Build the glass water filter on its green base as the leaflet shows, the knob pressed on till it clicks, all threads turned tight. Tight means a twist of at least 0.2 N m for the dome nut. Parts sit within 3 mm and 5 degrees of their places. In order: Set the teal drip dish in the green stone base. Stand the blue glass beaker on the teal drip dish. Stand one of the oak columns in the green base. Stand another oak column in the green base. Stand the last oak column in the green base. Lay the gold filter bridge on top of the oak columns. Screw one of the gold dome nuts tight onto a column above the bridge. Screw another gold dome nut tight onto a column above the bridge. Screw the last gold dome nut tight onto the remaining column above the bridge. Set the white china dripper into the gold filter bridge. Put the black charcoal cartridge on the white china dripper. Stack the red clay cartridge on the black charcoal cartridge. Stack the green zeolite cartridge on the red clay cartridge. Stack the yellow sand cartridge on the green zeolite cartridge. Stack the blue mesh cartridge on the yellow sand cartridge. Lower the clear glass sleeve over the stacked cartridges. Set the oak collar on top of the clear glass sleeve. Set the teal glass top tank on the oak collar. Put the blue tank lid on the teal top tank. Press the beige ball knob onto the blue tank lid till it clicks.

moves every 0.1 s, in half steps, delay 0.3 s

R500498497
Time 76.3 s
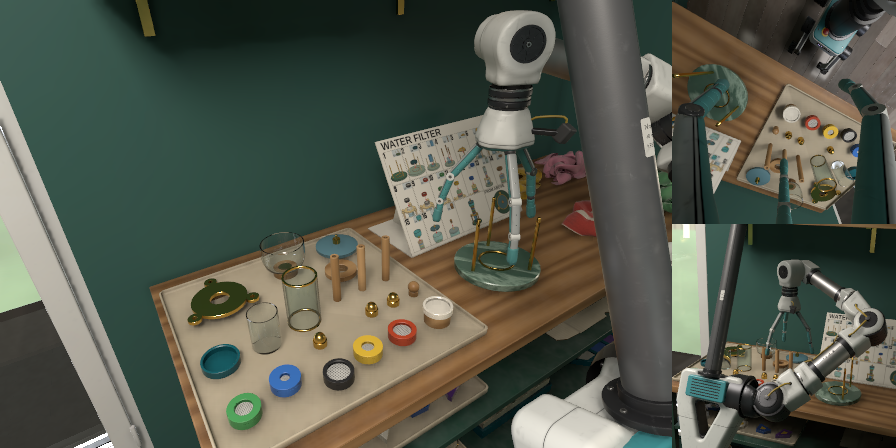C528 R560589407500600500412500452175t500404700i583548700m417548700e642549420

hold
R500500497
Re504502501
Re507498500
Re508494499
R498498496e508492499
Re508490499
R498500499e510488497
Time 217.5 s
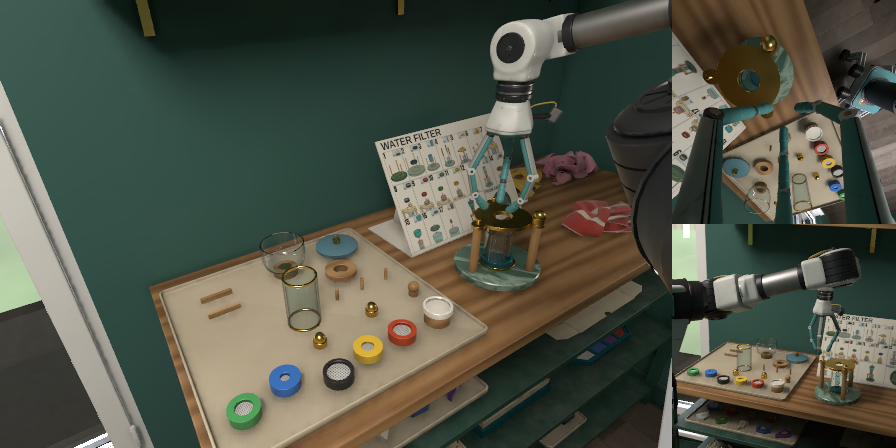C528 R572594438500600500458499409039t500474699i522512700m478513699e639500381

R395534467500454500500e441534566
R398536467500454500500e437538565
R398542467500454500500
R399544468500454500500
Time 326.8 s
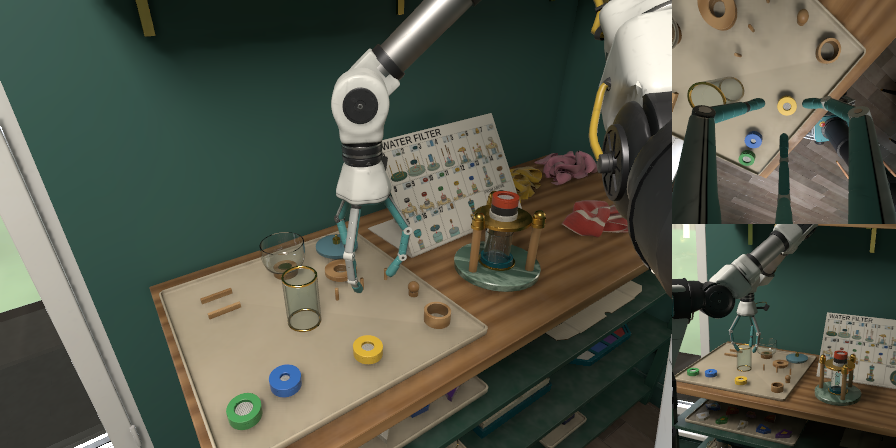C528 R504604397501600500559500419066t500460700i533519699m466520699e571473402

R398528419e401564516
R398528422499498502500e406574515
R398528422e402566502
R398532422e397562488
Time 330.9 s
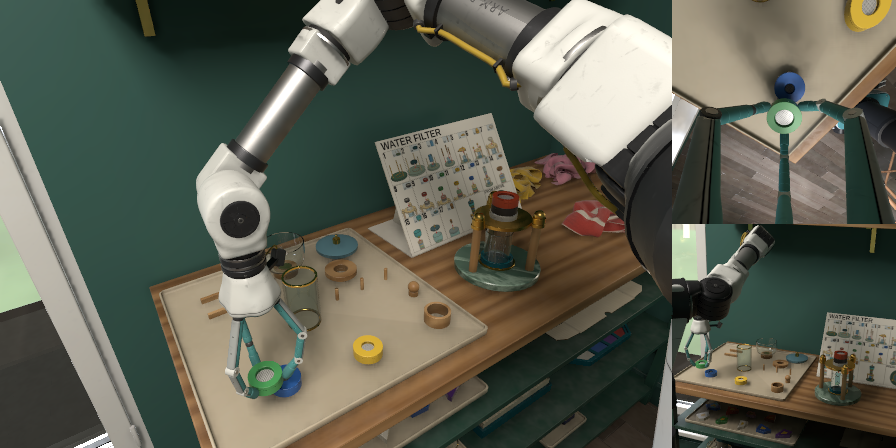C528 R466627369500600500561500420049t500471699i526516699m472517699e523493402

R604454572e679540543
R594458565t500509498i485493496m516493496e671562535
R581464555e641552518
R573466549e606506494
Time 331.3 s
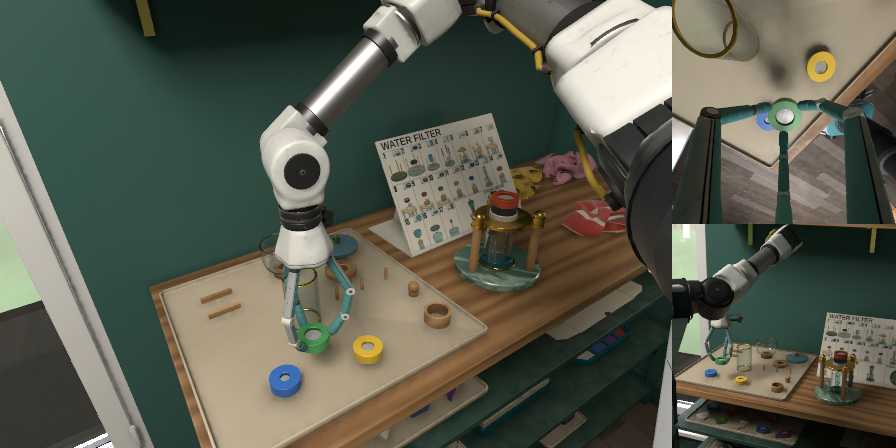C528 R485618383499600500561500420048t500472699i527514699m471516699e551492412

R580464554e587444467
R591456562501500498500e585416449
R602452571i485494496m516494496e594418440
R606452576
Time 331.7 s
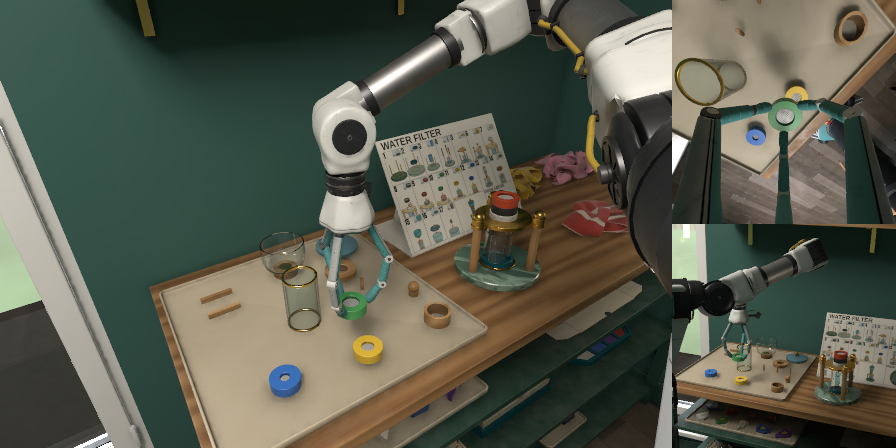C528 R500612394499600499561500421048t500472699i527514699m472516699e577500415

R607452577
R607454577t500508498i484495496m516494496
R607452577
R607452574
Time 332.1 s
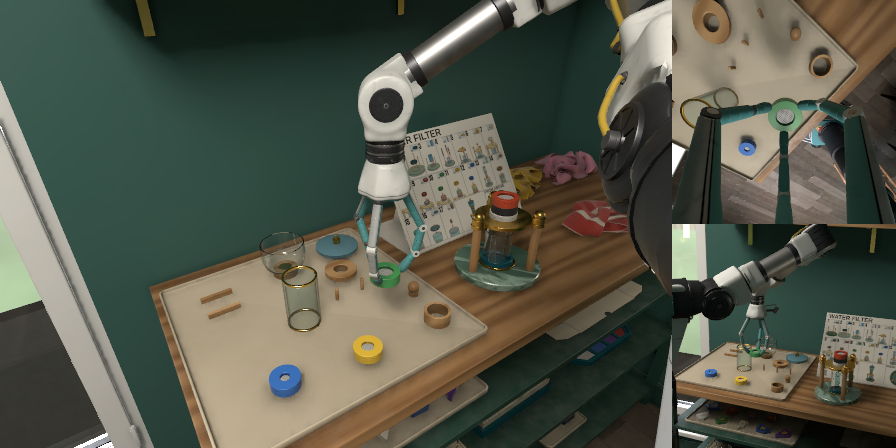C528 R517604406499600500561500421048t500473699i527515699m472516699e593485405

R607452574
R607454574
R606456576
R607460577
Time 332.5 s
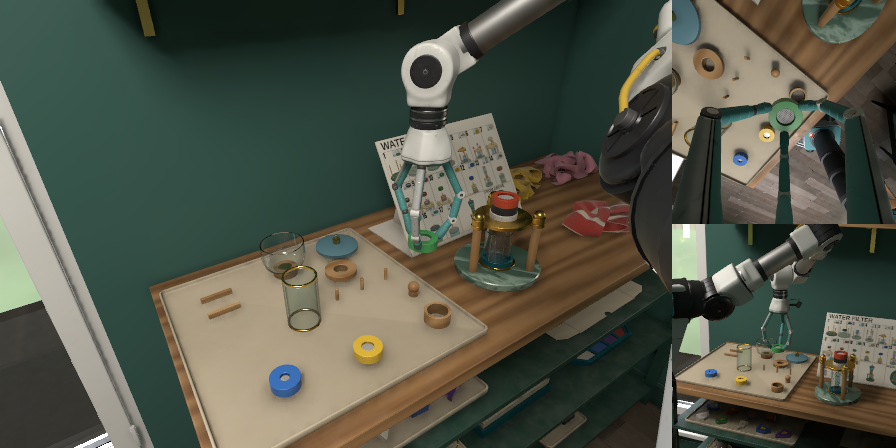C528 R535596420499600500561500421048t500473698i527515699m472517699e609478394

R607466577t500507499i483495496m516494496
R609470578
R610478579
R609484578
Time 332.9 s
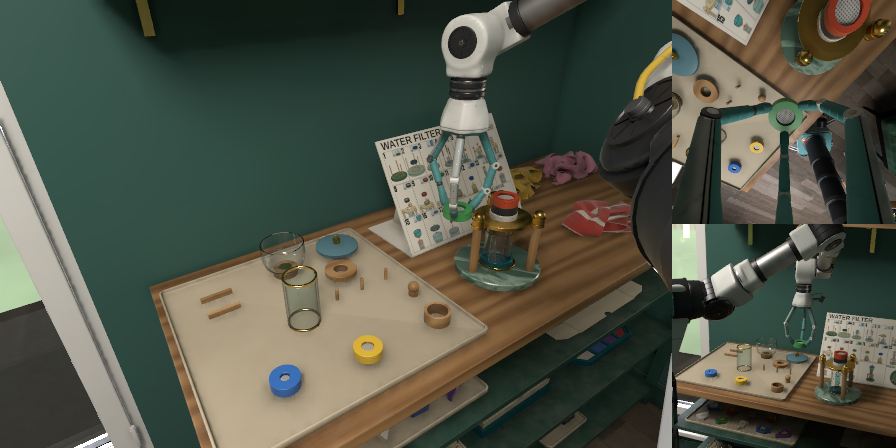C528 R554589434499600500561500421048t500473698i527515699m472517699e620477385

R596498569
R580512557
R551526535t500506499m517495496
R527532517
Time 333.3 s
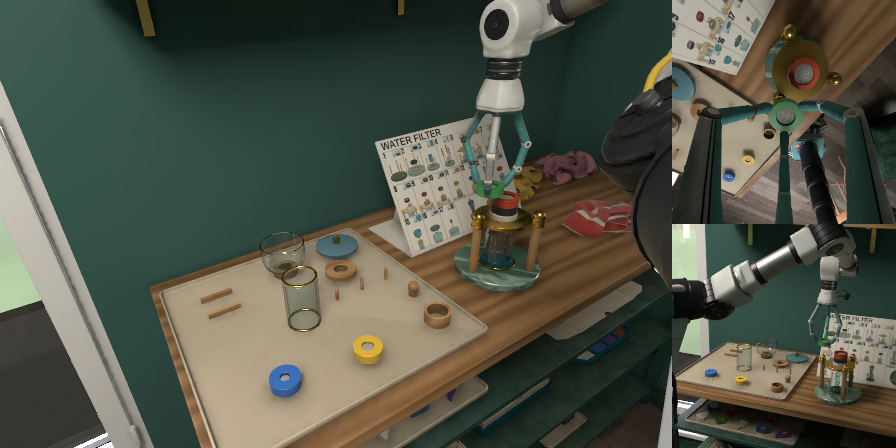C528 R574585448499600499561500420048t500473699i527516699m472517699e626479381

R509524504
R500512500
R497502498501500498500
hold
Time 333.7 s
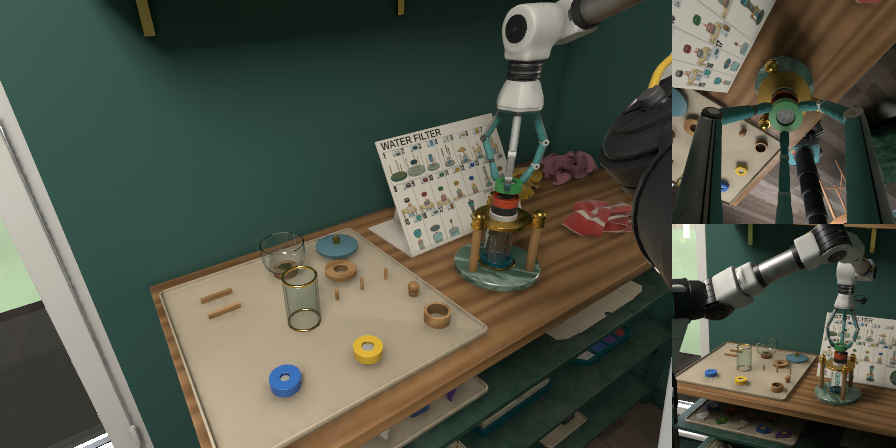C528 R585589456499600499561500421048t500473699i527516699m472517699e628484383

hold
R500498497
Rt500505499i483496496m517495496
hold
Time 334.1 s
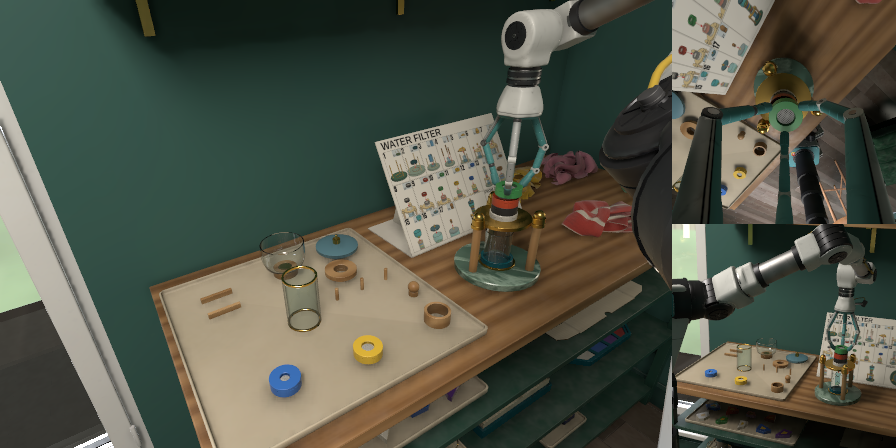C528 R585591456500600500561500421048t500473699i527516699m472517699e628484383

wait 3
R497496498
hold
hold
R497498498
hold
hold
R498492499
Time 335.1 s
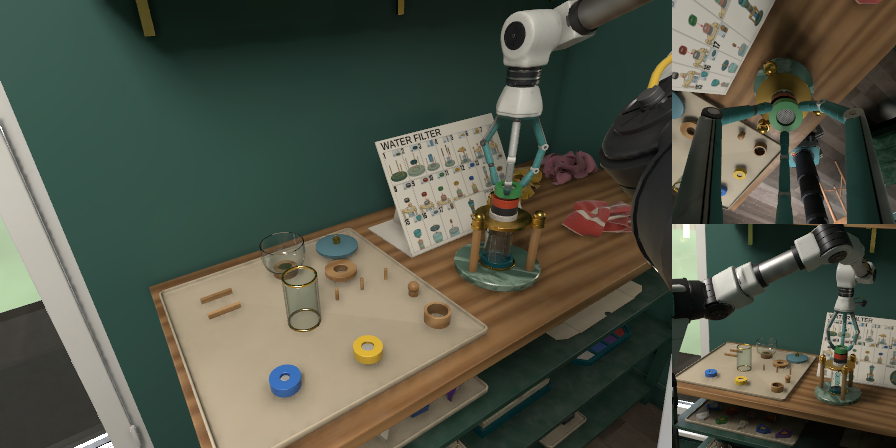C528 R585591456500600500561500421048t500473699i527516699m472518699e628484383

R497490500
R497490500
R496492499
hold
hold
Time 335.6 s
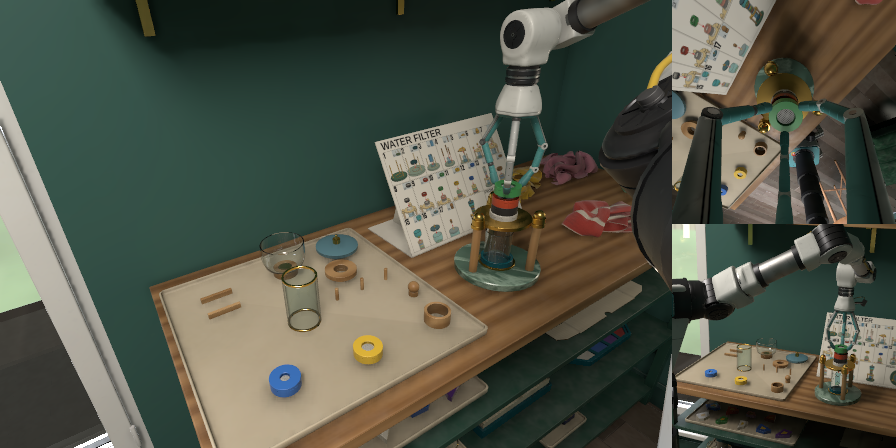C528 R585590456500600500561500421048t500473699i527516699m472518699e627484383

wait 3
R500498497
R500500497
R500504497
R500506497
R500508497
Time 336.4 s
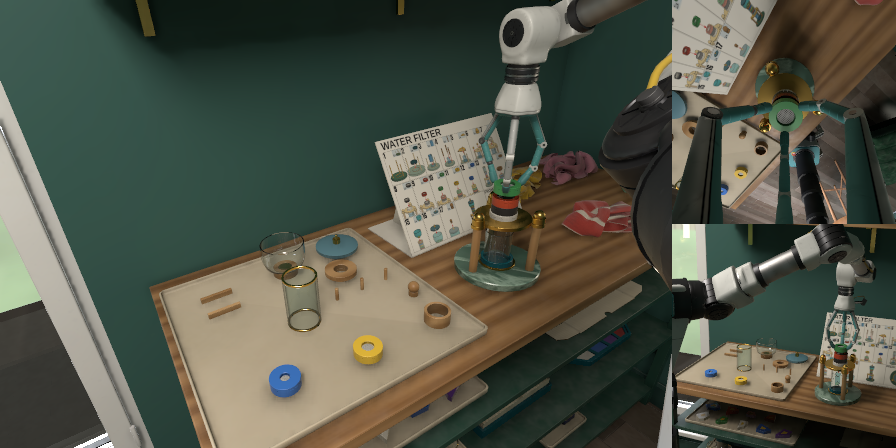C528 R584590457500600500561500421048t500473699i527516699m472518699e627484383

R500508497
R500508497
R500508497
R500506497e502520511
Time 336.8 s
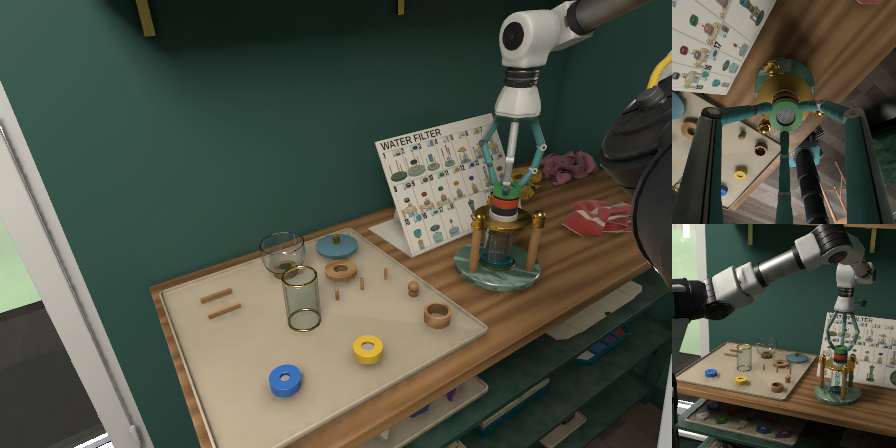C528 R584591457500600500561500421048t500473699i527516699m472518699e627484384

Re502518511
hold
hold
hold
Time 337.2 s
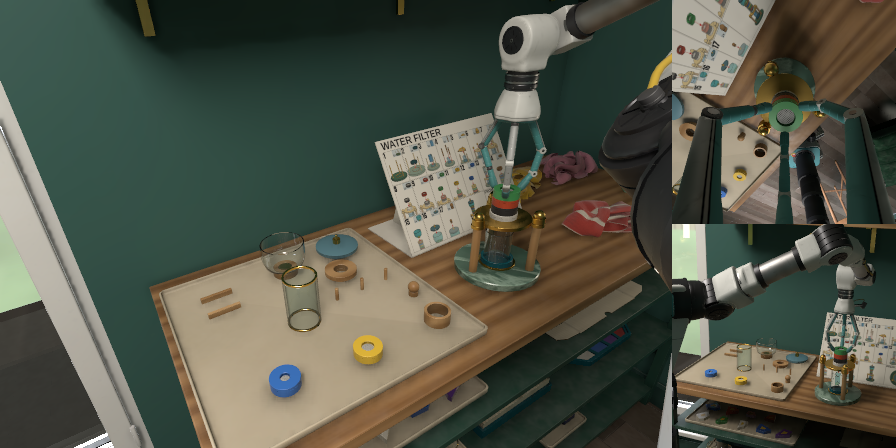C528 R584593456500600500561500421048t500473699i527516699m472518699e627485384

Rt500504499i487497497m513496497
R498502499t500501500i496499499m504499499
Rt500499500i501500500m499500500
Rt500498500i501501500m499501500
Rt500498500i501501500m499501500
Rt500497500i502501500m498501500
Rt500493500i505503500m495503500
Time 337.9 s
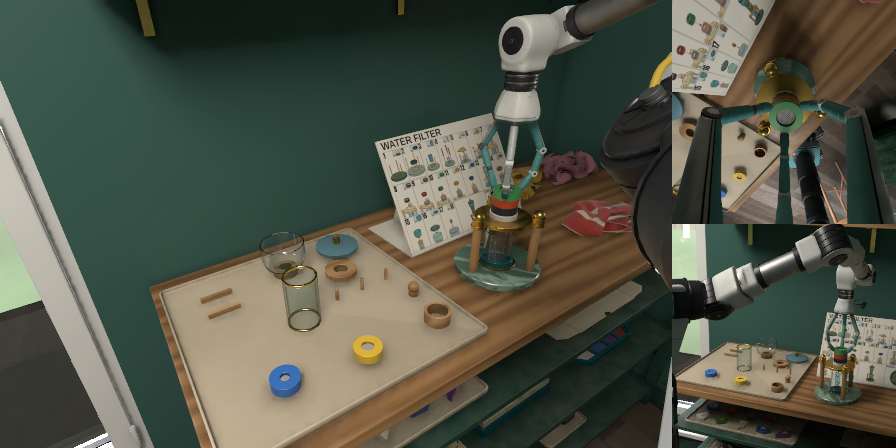C528 R584593457500600500561500421051t500472699i528517699m470518699e628486384

Rt500491500
Ri503501500m497501500
Rm500499500
Ri501500500
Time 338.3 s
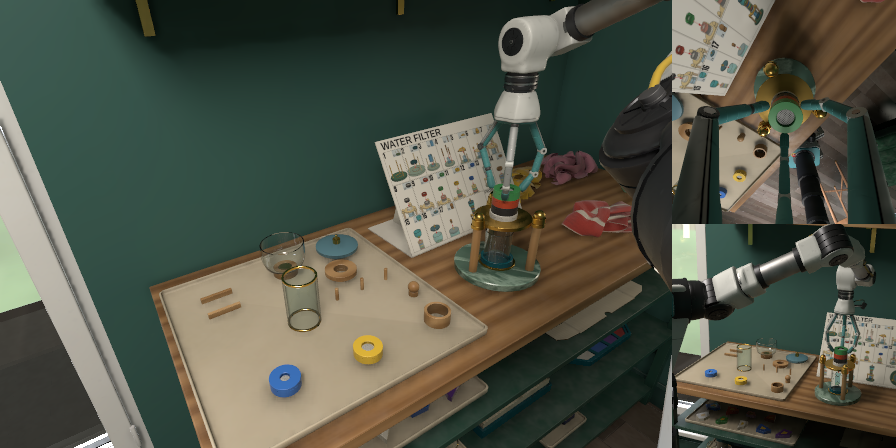C528 R584593457500600500561500421060t500466699i531519699m467520699e628486384

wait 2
R498476496
R498456496
R500448497
R500456497
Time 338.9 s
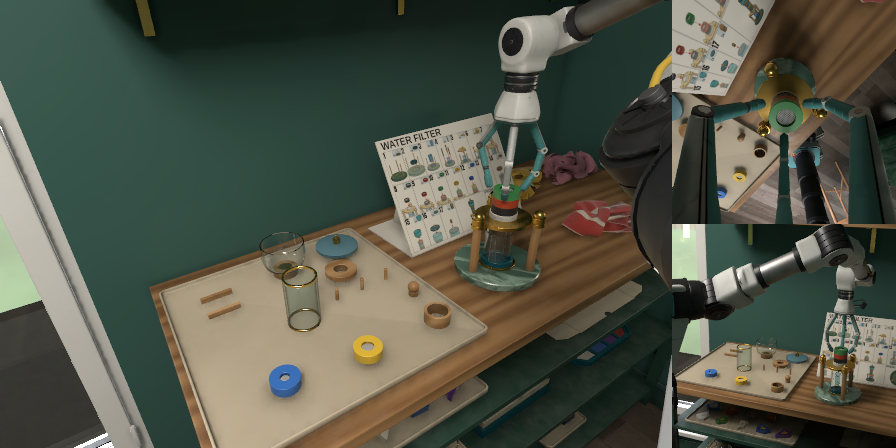C528 R584593457500600500561500421065t500462699i534520699m466520699e628486384

R500472497
hold
hold
hold
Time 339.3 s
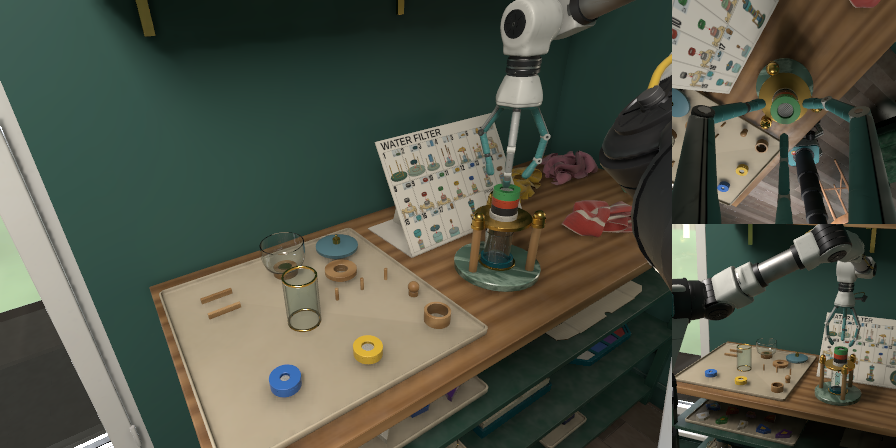C528 R584585456500600500561500421065t500462699i534520699m466520699e628483382

hold
B498498504
B492492515
B487486525
B487486523
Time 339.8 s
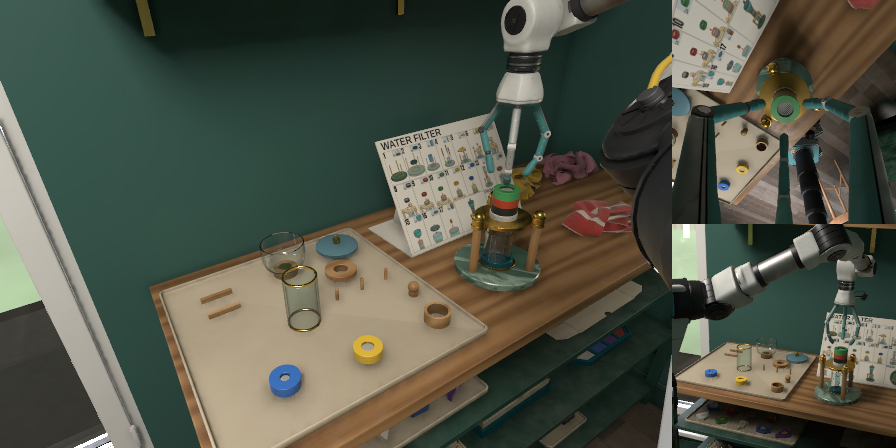C528 R584585456500600500561500421065t500462699i534520699m466520699e628483382

hold
hold
hold
hold
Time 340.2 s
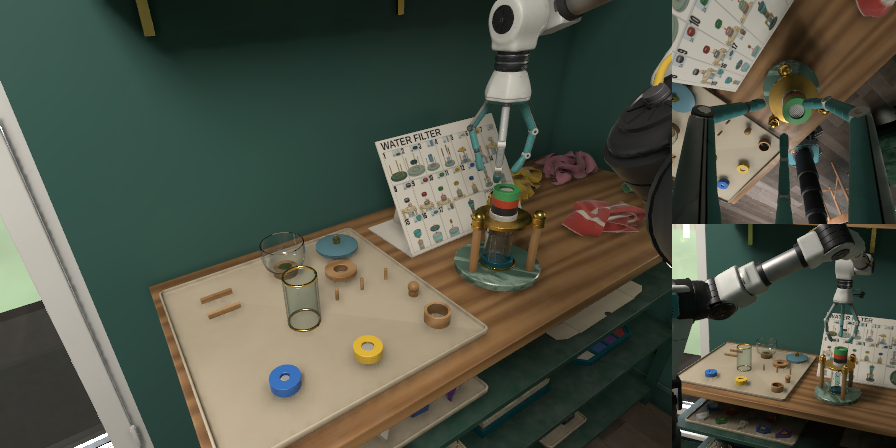C528 R580584461500600500565500424066t500462699i534520699m466520699e627483389

hold
hold
hold
hold
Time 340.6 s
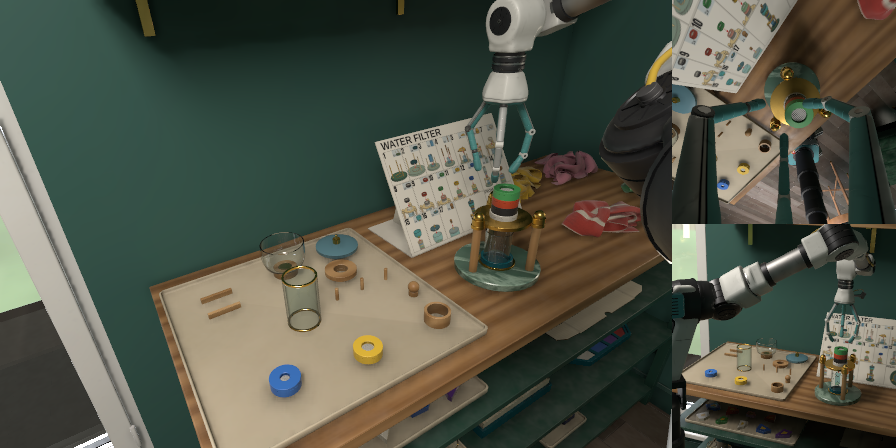C528 R579584461500600500565500424065t500461699i534520699m466520699e627482389

hold
hold
hold
R479498477t500499500
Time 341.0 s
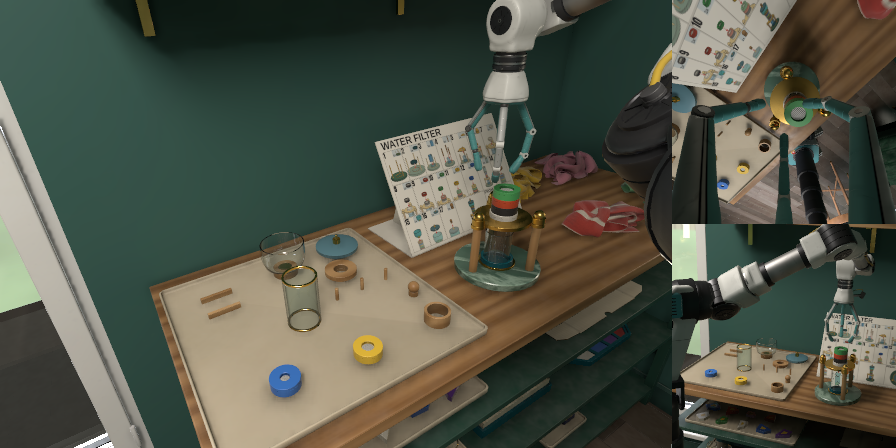C528 R579585461500600500565500424065t500461699i534520699m466520699e627483389

R458498459
R433502433
R415506417
R405512407
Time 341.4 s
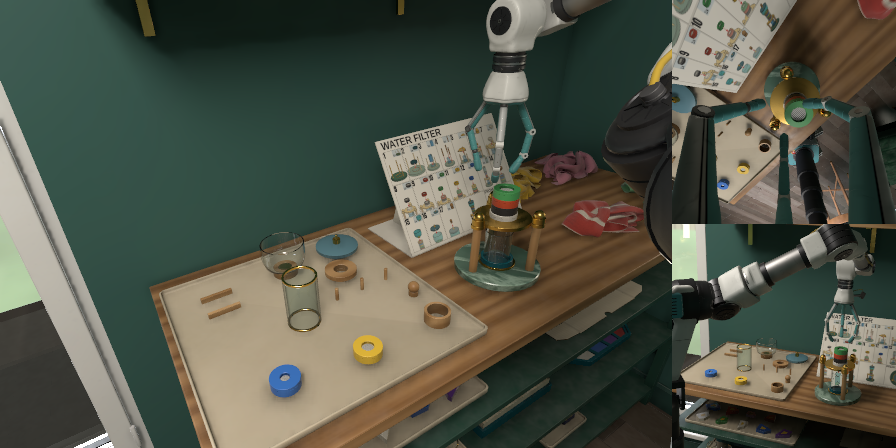C528 R579585460500600500565500424066t500461699i534520699m466520699e627482389

R401516405
R401522405
R403528406
R403534406
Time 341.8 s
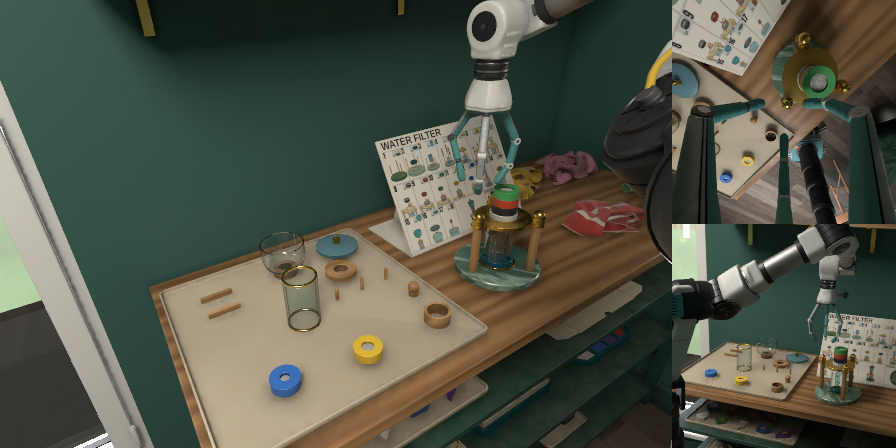C528 R565586448500600500565500424066t500461699i534520699m466520699e624478388

R405540407
R406546408e442518552
R409550411e436526557
R411554412
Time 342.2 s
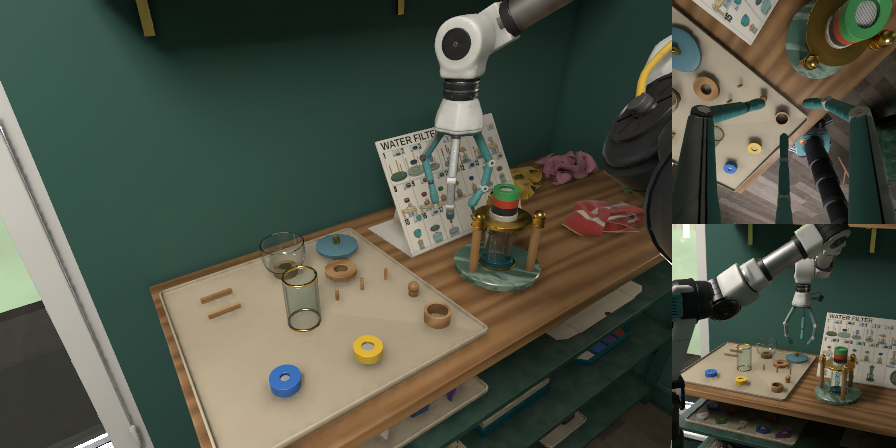C528 R548591431501600500565500424066t500461699i534520699m466520699e617475392

R413560413
R414566414
R416570415
R418572416
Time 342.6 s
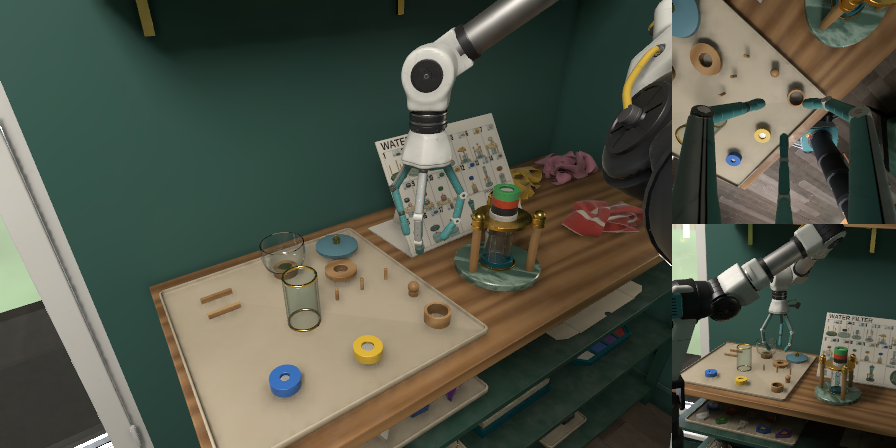C528 R532600416501600500565500424066t500461699i534520699m466520699e605478401

R420574420
R431574432
R446572445
R466560465e482622531
